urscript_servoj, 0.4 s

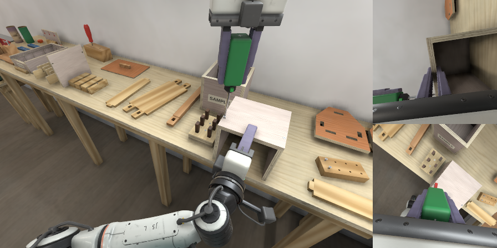R joints 120 15 -106 62 118 -97 44, 541 -109 286, 1 0 -100, 1 -100 0, 42. L joints 34 4 -77 103 -45 -57 -18, 490 -173 151, 87 -49 0, 0 0 -100, 12. Torso joints 372. Base. Head 0 43. Camera 151 1 497, 73 0 -68, 0 -100 0
servoj([2.0947, 0.2645, -1.8444, 1.0763, 2.0620, -1.6985, 0.7650]) # right
rq_move(172) # right
servoj([0.5865, 0.0703, -1.3427, 1.8018, -0.7853, -0.9901, -0.3132]) # left
rq_move(232) # left
set_torso([0.372])
set_base([0.000, 0.000, 0.0000])
set_head([0.0006, 0.7513])

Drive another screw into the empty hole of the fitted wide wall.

servoj([2.0670, 0.2701, -1.8532, 1.0923, 2.0533, -1.6746, 0.7762]) # right
rq_move(192) # right
servoj([0.5890, 0.0709, -1.3412, 1.7977, -0.7620, -0.9914, -0.3218]) # left
rq_move(255) # left
set_torso([0.371])
set_head([0.0032, 0.7508])
